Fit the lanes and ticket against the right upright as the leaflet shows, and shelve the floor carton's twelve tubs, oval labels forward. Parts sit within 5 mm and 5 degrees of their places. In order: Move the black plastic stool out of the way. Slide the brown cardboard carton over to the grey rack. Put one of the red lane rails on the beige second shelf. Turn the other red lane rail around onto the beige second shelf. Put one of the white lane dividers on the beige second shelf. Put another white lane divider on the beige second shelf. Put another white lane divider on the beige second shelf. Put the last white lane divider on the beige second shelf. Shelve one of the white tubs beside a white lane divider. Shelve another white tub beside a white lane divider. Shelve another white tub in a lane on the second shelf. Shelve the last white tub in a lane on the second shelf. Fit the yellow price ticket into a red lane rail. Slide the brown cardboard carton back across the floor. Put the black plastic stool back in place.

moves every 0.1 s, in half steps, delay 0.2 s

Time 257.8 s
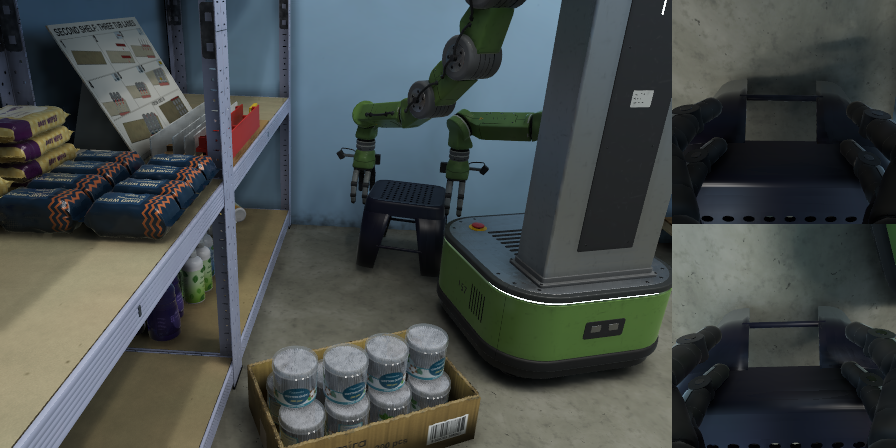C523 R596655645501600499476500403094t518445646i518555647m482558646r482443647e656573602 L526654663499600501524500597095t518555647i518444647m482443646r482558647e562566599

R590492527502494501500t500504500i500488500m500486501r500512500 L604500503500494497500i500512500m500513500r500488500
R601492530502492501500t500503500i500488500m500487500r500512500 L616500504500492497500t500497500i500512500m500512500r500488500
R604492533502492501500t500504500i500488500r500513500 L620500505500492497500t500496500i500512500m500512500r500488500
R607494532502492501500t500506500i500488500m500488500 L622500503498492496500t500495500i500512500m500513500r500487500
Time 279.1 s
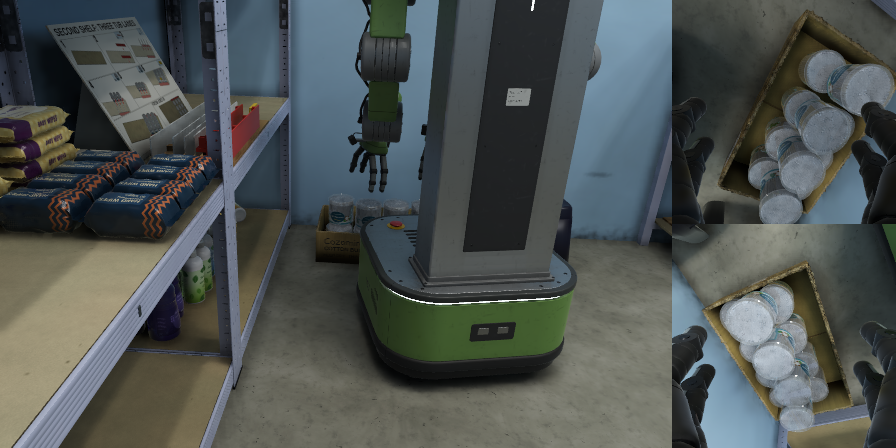C523 R579626655498599511453508412126t518429647i518571647m482571647r482428647e621574583 L528633647483598509456485588126t518571647i518428647m482428647r482571647e529574566

R525378542508548509500 L525380487523458487500r500499500
R525378542508548509500 L511378486522464482500
R524378544510548510500 L499376484523468477500
R524380544509546512500 L491376485521472476500
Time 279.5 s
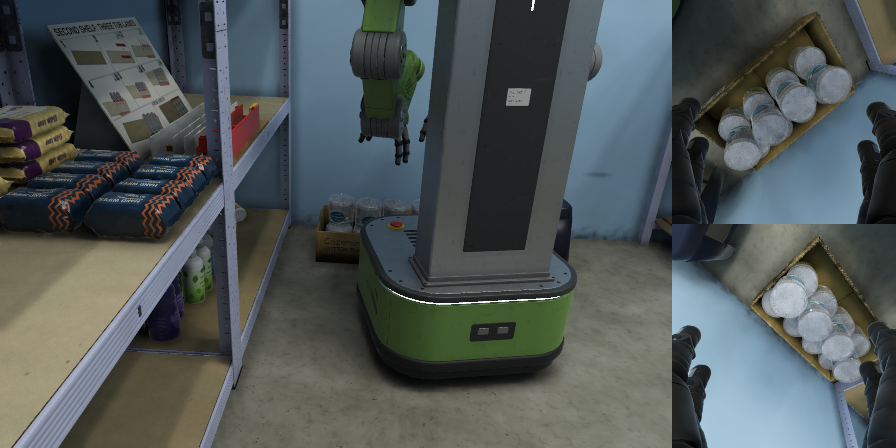C523 R584600664496598519425510434126t518426647i518574646m482574647r482426646e619569589 L538609646482597519427474563126t518574647i518426647m482426647r482574647e529571564

R524382541509546512500 L487378485518474474500
R522390537509542512500 L487382485518476474500
R518412529507532511500 L491398485516478477500
R514436521507524508500 L491416488513482480500
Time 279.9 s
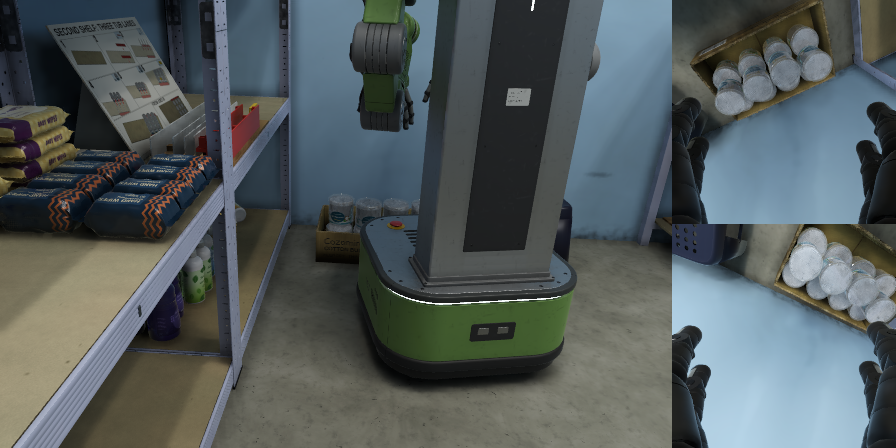C523 R589575673496596527407506464126t518426647i518574647m482574647r482426647e616559599 L537582643494595532411480542126t518574647i518426647m482426647r482573647e528565560

R510456513504516505500 L493440492508488486500
R507470508503510502500 L496460495505492491500
R504484505502506501500 L498480496
Re506472479 Le498480483
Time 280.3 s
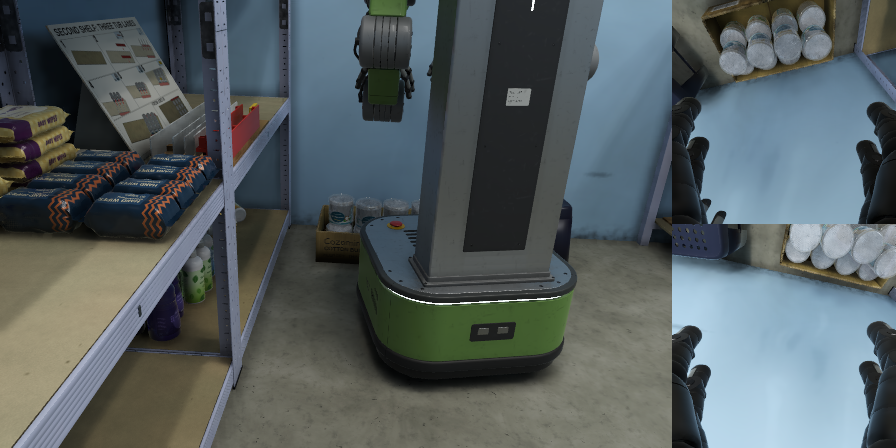C523 R592560678495595531401500483126t518426647i518574647m482574647r482426647e616549603 L536564641503591541405490528126t518574647i518426647m482426647r482574647e528560560

Re507476478
hold
hold
hold
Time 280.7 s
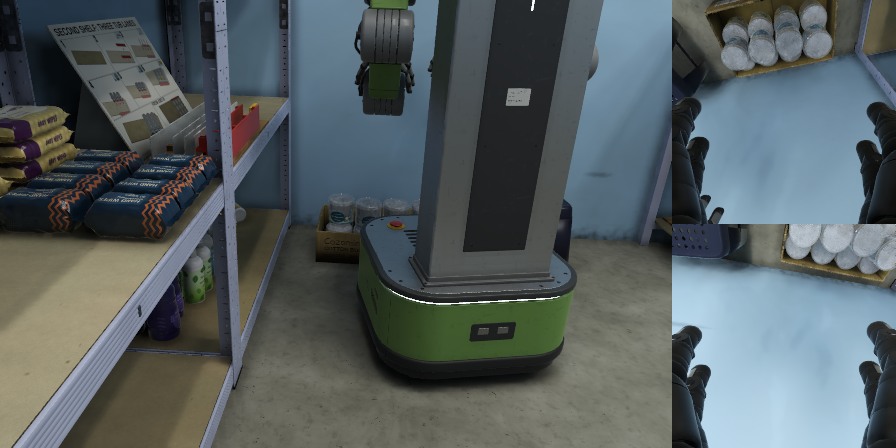C523 R593558679495595532401500486126t518426647i518574647m482574647r482426647e616548604 L535562640504591542404492526126t518574647i518426647m482426647r482574647e528557558

B501500504
B501499511
B501499519
B501498526
B502498534
